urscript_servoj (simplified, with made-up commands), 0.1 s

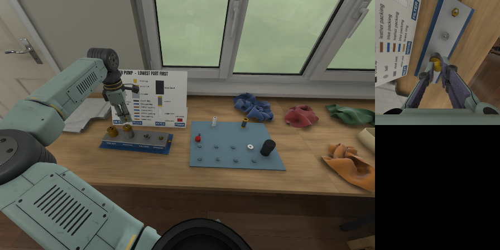R joints -83 104 87 79 76 96 64, 657 391 895, 0 -1 -100, -88 -48 0, 16. Torso joints 586. Base. Camera 236 18 1319, 70 16 -69, 22 -98 0
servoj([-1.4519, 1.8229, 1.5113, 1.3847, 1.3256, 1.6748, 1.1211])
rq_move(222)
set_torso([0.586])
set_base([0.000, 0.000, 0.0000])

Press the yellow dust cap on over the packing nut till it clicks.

servoj([-1.4542, 1.8026, 1.5319, 1.3628, 1.3519, 1.6555, 1.1517])
rq_move(239)
